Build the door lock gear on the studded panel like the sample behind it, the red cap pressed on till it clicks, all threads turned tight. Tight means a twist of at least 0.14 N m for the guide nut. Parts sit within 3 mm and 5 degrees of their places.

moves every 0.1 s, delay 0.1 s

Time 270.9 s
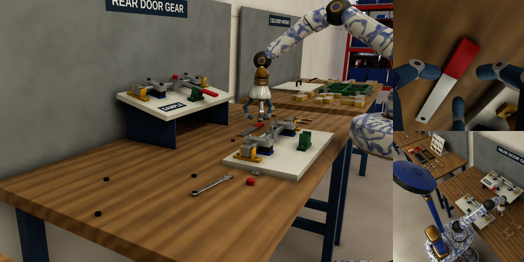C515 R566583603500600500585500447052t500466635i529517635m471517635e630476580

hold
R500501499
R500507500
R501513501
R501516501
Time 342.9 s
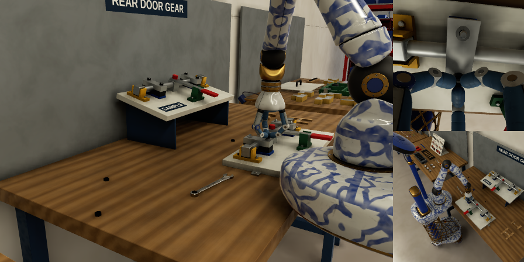C515 R555574504500600499593500536008t500488631i511505632m490505631e554450451

R500501500501558500500
R500501501500559500500
R500501501500559500500
R500501501501554500500
R500501501501534500500
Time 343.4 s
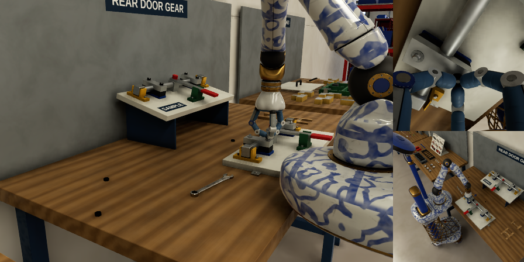C515 R555574504500600499576499436008t500487631i510505632m490505631e544455447

R500501502500514500500
hold
hold
R499500501500499500500t500503498i496498497m504497497
R498500500500497500500t500501499i499499499m501499499
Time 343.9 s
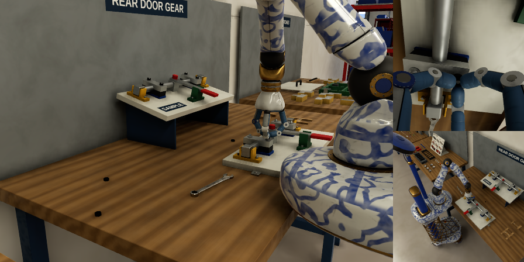C515 R555574504500600499561499421008t500487631i510505632m489505631e543456446

R497500500500494500500t500499500i501500500m499500500
R498500500500487500500t500498500i501500500m499501500
R498500500500470500500t500497500i501501500m498501500
R499501500500454500500t500497500i502501500m497502500
R499500500500447500500
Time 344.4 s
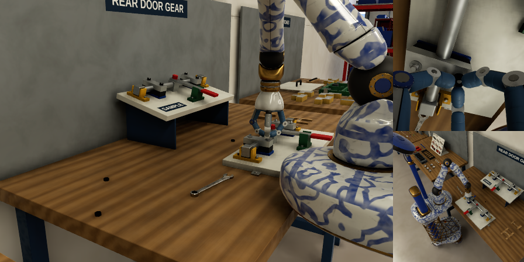C515 R555575504501600500589499454013t500485631i513508632m488506631e547454448

R499500499500445500500
R500500499500445500500i501499499
R501500499499445500500i501500500
R501500500499445500500
R500499500500445500500
